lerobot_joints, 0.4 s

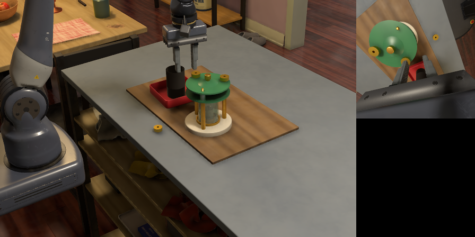R joints 10 26 81 -1 74 94, 498 -81 188, 0 -1 -100, -97 24 0, 36. Torso joints 528. Base. Camera -214 -1224 842, 44 73 -52, 85 -53 -4
{"j1.pos": 10.3, "j2.pos": 25.6, "j3.pos": 80.6, "j4.pos": -0.5, "j5.pos": 73.8, "j6.pos": 93.8, "grip.pos": 33, "t1.pos": 528.0, "forward.pos": 0.0, "left.pos": 0.0, "turn_left.pos": 0.0}

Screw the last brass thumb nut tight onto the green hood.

{"j1.pos": 10.5, "j2.pos": 21.9, "j3.pos": 88.0, "j4.pos": -0.3, "j5.pos": 70.4, "j6.pos": 76.2, "grip.pos": 33, "t1.pos": 528.0, "forward.pos": 0.0, "left.pos": 0.0, "turn_left.pos": 0.0}
